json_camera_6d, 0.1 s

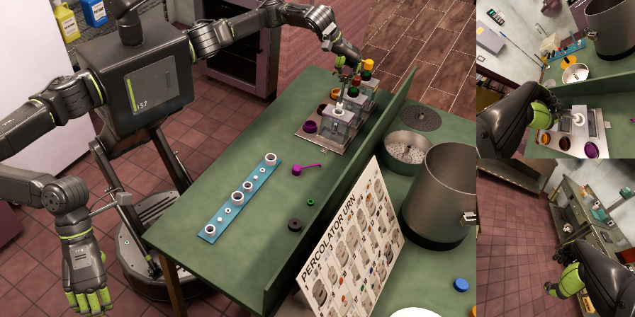R -274 272 848, 1 69 72, 30 69 -66, 50, tips 15 14 124, 21 79 125, 4 80 125, -12 80 122, -27 82 109. L 343 -257 1331, 2 68 73, -100 -5 7, 0, tips 15 -39 124, 23 -53 125, 6 -54 125, -10 -43 57, -22 -42 51. Base. Camera 1066, -1 -69 -73
{"right": {"position": [-0.274, 0.272, 0.848], "rotation": [0.952, -0.226, 0.204, 0.305, 0.686, -0.661], "gripper": 0.050, "thumb": [0.015, 0.014, 0.124], "index": [0.021, 0.079, 0.125], "middle": [0.004, 0.080, 0.125], "ring": [-0.012, 0.080, 0.122], "little": [-0.027, 0.082, 0.109]}, "left": {"position": [0.343, -0.257, 1.331], "rotation": [-0.084, 0.729, -0.679, -0.996, -0.050, 0.070], "gripper": 0.000, "thumb": [0.015, -0.039, 0.124], "index": [0.023, -0.053, 0.125], "middle": [0.006, -0.054, 0.125], "ring": [-0.010, -0.043, 0.057], "little": [-0.022, -0.042, 0.051]}, "base": [0.000, 0.000, 0.000]}

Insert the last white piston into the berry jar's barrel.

{"right": {"position": [-0.274, 0.272, 0.848], "rotation": [0.952, -0.226, 0.204, 0.305, 0.686, -0.661], "gripper": 0.051, "thumb": [0.015, 0.015, 0.124], "index": [0.021, 0.080, 0.125], "middle": [0.004, 0.079, 0.125], "ring": [-0.012, 0.081, 0.122], "little": [-0.027, 0.082, 0.109]}, "left": {"position": [0.343, -0.254, 1.334], "rotation": [-0.101, 0.741, -0.664, -0.995, -0.059, 0.086], "gripper": 0.000, "thumb": [0.013, -0.045, 0.122], "index": [0.023, -0.051, 0.124], "middle": [0.006, -0.048, 0.122], "ring": [-0.011, -0.043, 0.056], "little": [-0.022, -0.042, 0.051]}, "base": [0.000, 0.000, 0.000]}
